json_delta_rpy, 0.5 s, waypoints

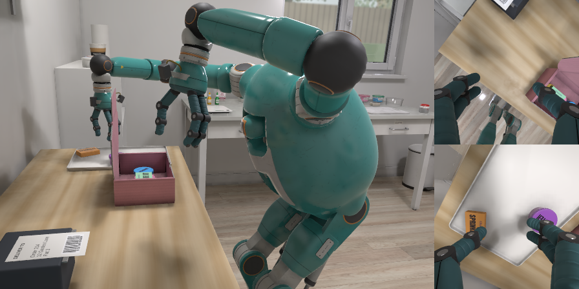R 581 -290 90, -1 0 -100, -57 82 1, 62, tips 0 -40 146, 12 39 147, -12 39 147. L 446 263 221, 25 9 -96, 50 -86 5, 81, tips 0 50 146, 12 -49 147, -12 -49 147. Base. Camera 596 982 402, -31 -91 -27, -95 31 4

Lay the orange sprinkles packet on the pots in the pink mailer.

{"right": {"position": {"x": 54.4, "y": -52.6, "z": -32.9}, "rotation": {"roll": 0.1, "pitch": -0.6, "yaw": -9.9}, "thumb": {"thumb_x": 0.0, "thumb_y": -0.2, "thumb_z": 0.0}, "index": {"index_x": 0.0, "index_y": 0.4, "index_z": 0.0}, "middle": {"middle_x": 0.0, "middle_y": 0.4, "middle_z": 0.0}}, "left": {"position": {"x": 0.1, "y": 0.1, "z": -0.1}, "grip": 0.64, "thumb": {"thumb_x": 0.0, "thumb_y": 0.6, "thumb_z": 0.0}, "index": {"index_x": 0.0, "index_y": -0.8, "index_z": 0.0}, "middle": {"middle_x": 0.0, "middle_y": -0.8, "middle_z": 0.0}}, "base": {"forward": -0.1, "left": 0.2, "turn_left": 0.0}}
